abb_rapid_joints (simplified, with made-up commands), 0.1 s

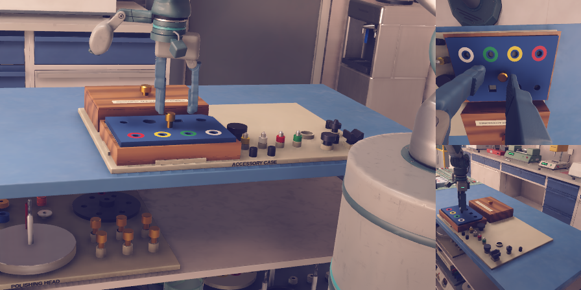R joints -58 39 99 0 41 53, 331 486 96, 0 1 -100, -9 100 1, 45. Torso joints 236. Base. Camera -906 343 455, 94 2 -33, 5 -100 8
MoveAbsJ [-58.2,39.4,99.2,0.3,40.8,53.0], v10, fine, tool0;
g_MoveTo 44.7;
Set_torso [236.3];
Set_base [0.0,0.0,0.0];

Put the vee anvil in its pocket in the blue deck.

MoveAbsJ [-56.8,36.2,101.4,0.4,41.8,50.8], v150, fine, tool0;
Set_base [0.0,0.1,0.0];
